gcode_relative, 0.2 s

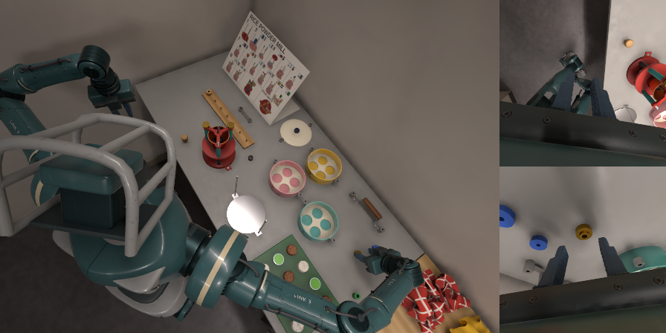R 357 -652 49, 27 27 -92, -70 71 1, 47. L 301 281 312, 0 0 -100, 71 -70 0, 25. Base. Camera 9 -249 1020, 42 13 -90, 46 -88 9

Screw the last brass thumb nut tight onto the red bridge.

T1 G91 G1 X0.8 Y0.1 Z-2.4 A8.5 B-8.2 C-0.7 S46.9
